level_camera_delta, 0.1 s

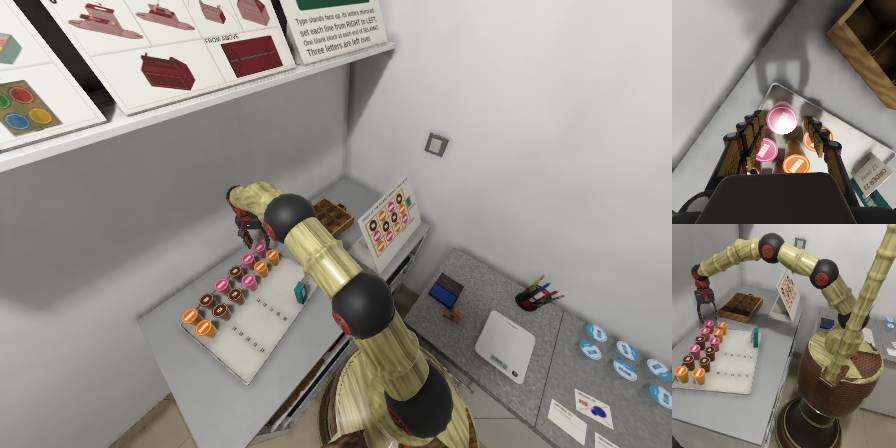R -346 823 601, 0 100 0, 100 0 2, 65. Base. Camera 1751, 0 76 65, 100 -1 0

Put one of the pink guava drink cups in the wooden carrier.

R498510498
